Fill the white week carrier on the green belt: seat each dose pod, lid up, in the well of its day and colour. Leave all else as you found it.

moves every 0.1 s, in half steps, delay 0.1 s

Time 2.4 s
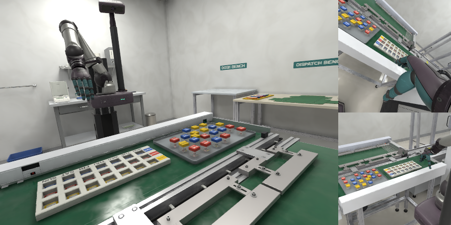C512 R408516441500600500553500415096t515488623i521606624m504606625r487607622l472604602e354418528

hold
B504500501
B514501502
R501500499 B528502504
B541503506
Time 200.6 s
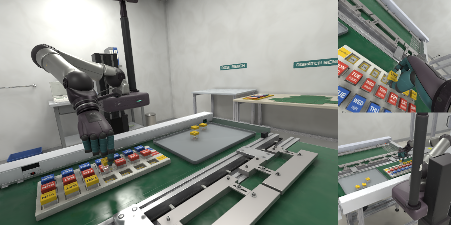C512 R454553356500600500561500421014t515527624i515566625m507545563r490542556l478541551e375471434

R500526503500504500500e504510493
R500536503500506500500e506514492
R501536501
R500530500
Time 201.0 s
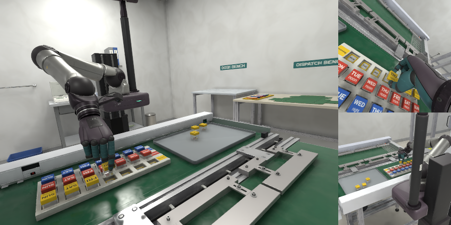C512 R454560356500600501558501419014t515527624i515566625m507545563r490542556l478541551e375473433

R499524501
R499518501
R500516503
hold
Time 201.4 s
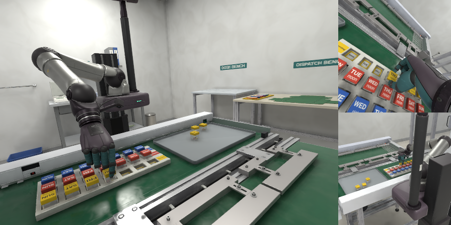C512 R453563356500600501558500419014t515527624i515566625m507545563r490542556l478541551e376475432

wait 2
Rt501507498i501493498
Rt501500500i500499500
Rt500498500i500502500
Rt500496500i500504500
Ri500504500
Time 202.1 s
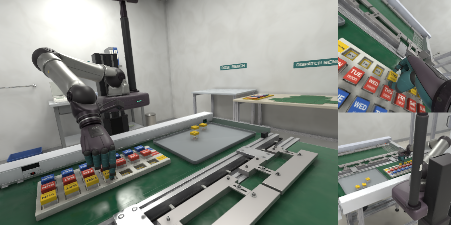C512 R454563356500600501558500419016t515525624i515568625m507545563r490542556l478541551e376475432

hold
Rt500496500
hold
R500494503t500495501
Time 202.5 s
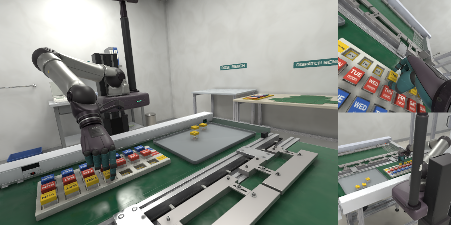C512 R454563356500600501558501419018t515524624i515571625m507545563r490542556l478541551e376475432

R500484503t500495501
R504472507t500495501
R509460516
R525460532497498500500t500501500m500499504r500498502l500499502e503468509
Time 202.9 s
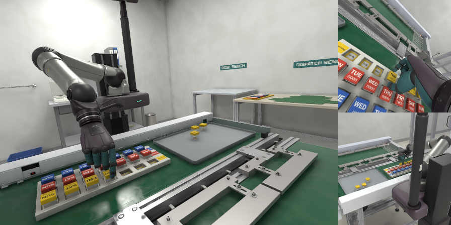C512 R454560356500600501558500419023t515520625i515571625m507545563r490542556l478541551e376472433

R541466552m500500506r500498506l500499503e511458509
R563478575500496500500t500502500m500500506r500500505l501497504e524452505
R582488599m499500506r500500503l501499505e538448500
R594496614500496500500m499499505r500500502e547454494
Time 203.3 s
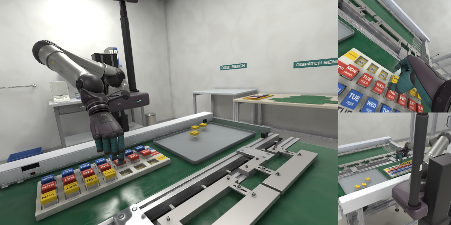C512 R462555365500600500560500420022t515521625i515571625m507544569r490541561l479539555e380464434

R601500622500496500500r500500502l500501503e550466489
R603500623500496500500m500500502r500500502l500500502e551482482
R601500622500496500500r500500502e554494476
R600502623500496500500r500500502e560504471
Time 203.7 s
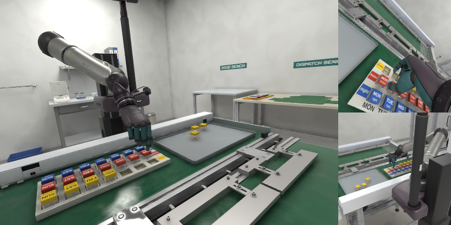C512 R480555386500600500562500421021t515521625i515572625m506543574r490541564l479539559e389460431

R600502623500496500500e570510467
R601502622501496499500r500499501e580514465
R601502622501496499500e594516466
R601502622500496500500e604518468
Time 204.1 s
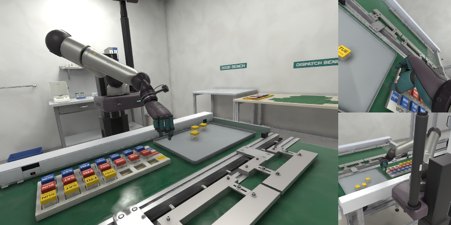C512 R498556407500600500563500423021t515521625i515572625m506543574r490540566l479539559e402462425

R600502620500496500500e617520472
R598502622500496500500e626522480
R600502623500496500500e635522488
R601502622500496500500e642522498
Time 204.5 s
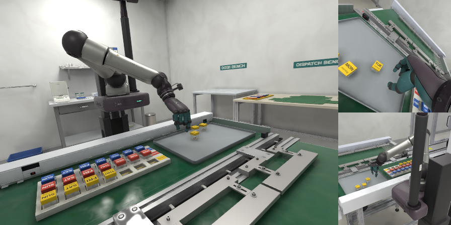C512 R515556428500600500565500424021t515521625i515572625m506543574r490540566l479539559e423465421

R600502620500496500500e644524510
R593502613500496500500e634522517
R579502598500496500500e615520523
R560500578500496500500e587514522
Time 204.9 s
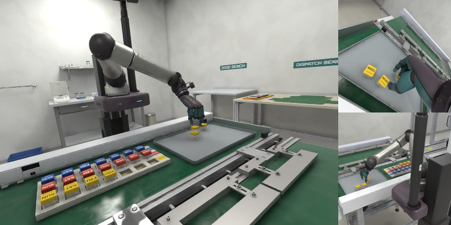C512 R533557448500600500567500426021t515521625i515572625m506543574r490540566l479539559e447469423

R540500553e560514517
R523498530e535508511
hold
R503498506
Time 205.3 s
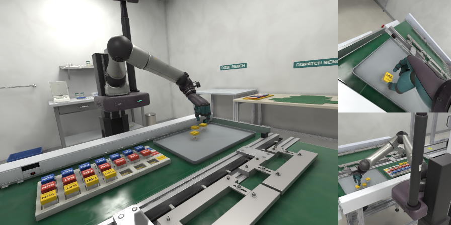C512 R540557457500600500568500427021t515521625i515572625m506543574r490540566l479539559e455471425

hold
R499498501
hold
hold
hold
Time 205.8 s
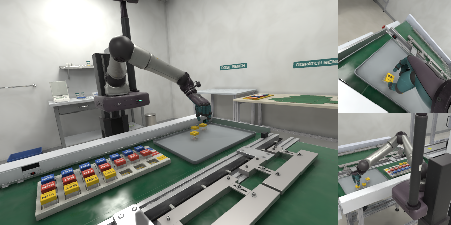C512 R541557457500600500568500427021t515521625i515572625m506543574r490540566l479539559e456471426

R494500497
hold
hold
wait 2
R496512501500498500500t500497500i500503500
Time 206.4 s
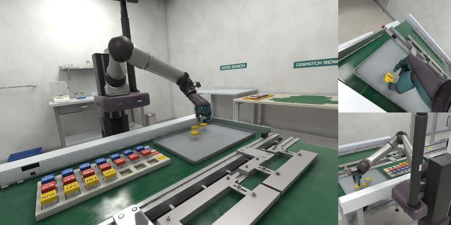C512 R540558457500600500568500427021t515521625i515572625m506543574r490540566l479539559e455471425

R496524501
R496532501
R497528500
R497518500
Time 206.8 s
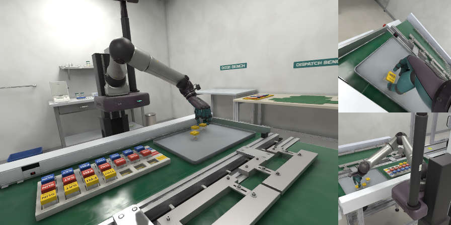C512 R540562457499600500569500427025t515519625i515575625m506543574r490540566l479539559e456473425

hold
hold
hold
Rt500507500i499495500
hold
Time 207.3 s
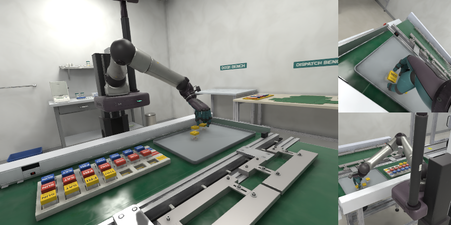C512 R540564457500600500569500427023t515520625i515574626m506543574r490540566l479539559e457474425

Rt500506500i500495500
Rt500505500i500494500
Rt500505500i500494500
Rt500501499i500498499
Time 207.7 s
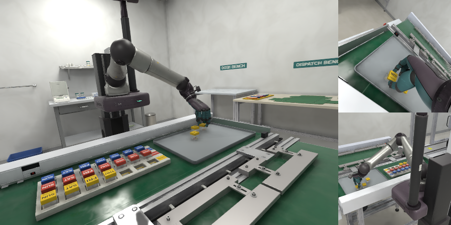C512 R540563457500600500569500427014t515526625i515568626m506543574r490540566l479539559e457474425

Rt500506498i501493498m500500499
Rt501512497i502488497m500500497r500500497l500500497
Rt501516496i502486496l501500497
R499490501m500500497r500500497
R499482501i502486496m500500497r500500497l501501498
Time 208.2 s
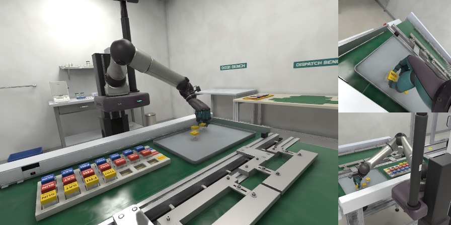C512 R540563457500600500569500427013t515527624i515567625m506543571r491540563l479539557e457474425

R497468500t502515496m500500497l500500498
R496458498m500500497r500500497l500500498e482478498
R490454490m500500497r500500497l500500498e475478496
R481458480
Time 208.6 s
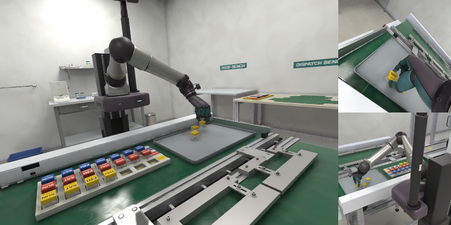C512 R540558457500600500569500427013t515527624i515567625m506544567r491540560l479540554e454470425

R464468459500502500500m500500497r499501498l500501498
R447476438500504500500
R426486413500506500500e395482479
R410492393501506499500m500501499r500501499l500501499e372486481
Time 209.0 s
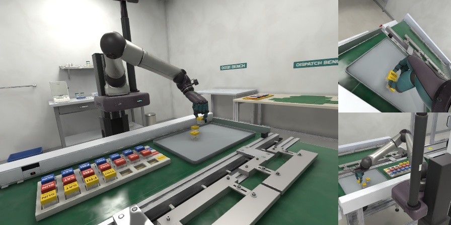C512 R534553449500600500568500426013t515527624i515567625m506544564r490540557l479541552e442466423

R402498381501506499500e360488486
R397500377e360486497
R397500377499504499500m500501499r500502499e364488507
R396500378500506500500e372490516
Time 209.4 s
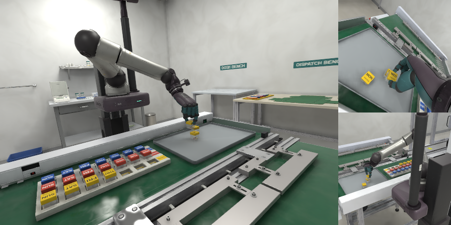C512 R515553425500600500565500424013t515527624i515567625m506545563r490542556l478542551e417463422

R396500378500506500500e382490524
R397500377500506500500e392490528
R397500377e404494530
R399500378499506499500e416496530
